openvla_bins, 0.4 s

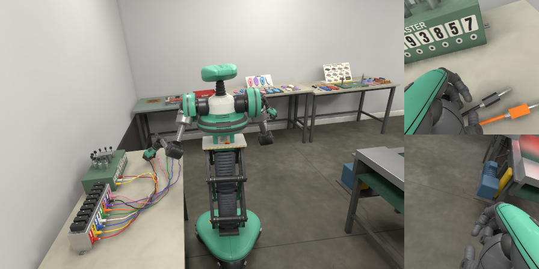R 558 -127 1980, -1 74 68, 100 6 -6, 7, tips 18 31 106, 18 63 108, 6 43 74, -10 40 66, -22 39 60. L -418 199 1928, -3 74 67, 94 -22 28, 7, tips 17 -31 106, 18 -63 108, 7 -44 74, -10 -41 66, -22 -39 60. Base. Camera 1766, -9 -91 -40

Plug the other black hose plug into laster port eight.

128 128 128 128 128 128 20 128 128 128 128 128 128 128 128 128 128 128 128 128 128 128 122 143 141 127 112 121 19 128 128 128 128 128 128 128 128 128 128 128 128 128 128 128 128 128 128
